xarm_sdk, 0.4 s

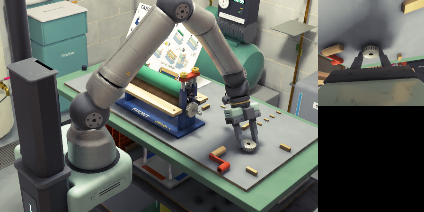R 478 -260 40, -13 -46 -88, 97 -26 -1, 48. Base. Camera -645 -963 904, 62 61 -50, 71 -70 2
arm.set_servo_cartesian([478.2, -260.4, 39.7, -179.5, 28.6, 75.5])
arm.set_gripper_position(372)
base.move(0.0, 0.0, 0.0)

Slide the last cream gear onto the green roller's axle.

arm.set_servo_cartesian([460.5, -216.7, 85.1, -173.9, 3.2, 79.4])
arm.set_gripper_position(295)
base.move(0.0, -0.1, 0.0)
